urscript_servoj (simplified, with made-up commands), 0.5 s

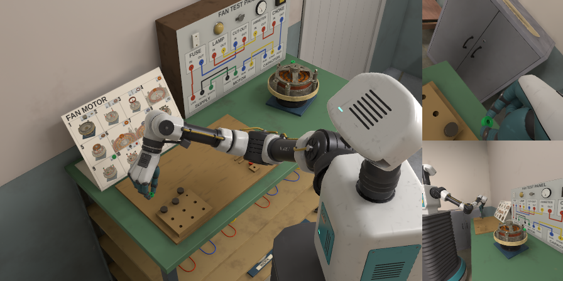R joints 25 47 96 80 -90 -47, 481 -374 118, 3 4 -100, 51 86 5, 4, tips 15 32 124, 16 57 125, 7 45 63, -10 42 56, -22 42 51. Torso joints 345. Base. Camera 323 494 1098, -3 -74 -67, -100 8 -4
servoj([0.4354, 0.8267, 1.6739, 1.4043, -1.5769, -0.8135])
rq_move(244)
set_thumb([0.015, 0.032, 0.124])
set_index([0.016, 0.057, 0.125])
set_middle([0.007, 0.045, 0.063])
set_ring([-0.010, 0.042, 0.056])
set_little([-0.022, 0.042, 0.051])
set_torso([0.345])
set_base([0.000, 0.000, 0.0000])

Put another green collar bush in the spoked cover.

servoj([0.5363, 0.9092, 1.7328, 1.5086, -1.6606, -0.7060])
rq_move(255)
set_thumb([0.017, 0.046, 0.120])
set_index([0.018, 0.045, 0.121])
set_middle([0.007, 0.044, 0.063])
set_ring([-0.011, 0.042, 0.056])
set_little([-0.021, 0.041, 0.051])
set_base([0.000, 0.000, 0.0002])
